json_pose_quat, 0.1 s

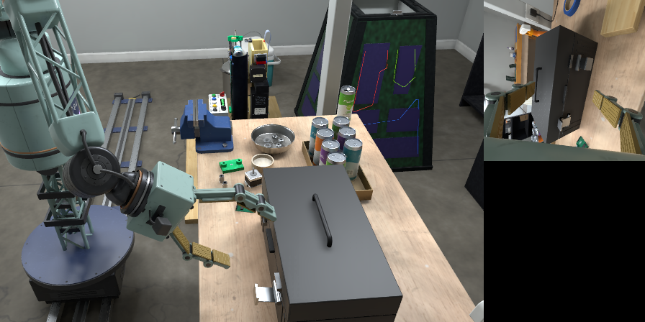R 696 -802 1059, 81 2 -58, -58 0 -81, 150. Base. Camera 635 -1416 1713, 7 80 -59, 100 -9 0
{"arm": {"position": [0.696, -0.802, 1.059], "rotation": [0.330, -0.634, 0.624, -0.315], "gripper": 0.150}, "base": [0.000, 0.000, 0.000]}

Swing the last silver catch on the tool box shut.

{"arm": {"position": [0.702, -0.849, 1.048], "rotation": [0.327, -0.628, 0.627, -0.326]}}
